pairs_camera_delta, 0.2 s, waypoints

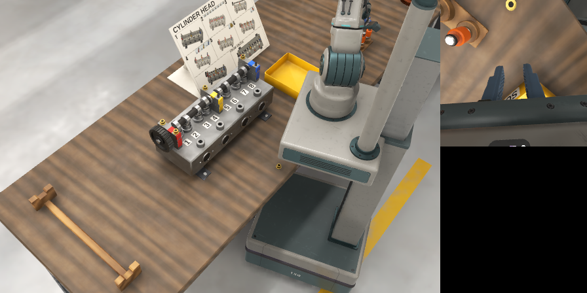R 476 -341 1795, -1 62 79, 12 78 -61, 28. Base. Camera 1312, 0 -61 -80

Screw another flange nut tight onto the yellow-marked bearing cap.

position x=+75 y=+25 z=+25 rotation rx=+0.4 ry=-6.9 rz=-8.8 grip=+1 | base forward=+0 left=+0 turn_left=+0.0
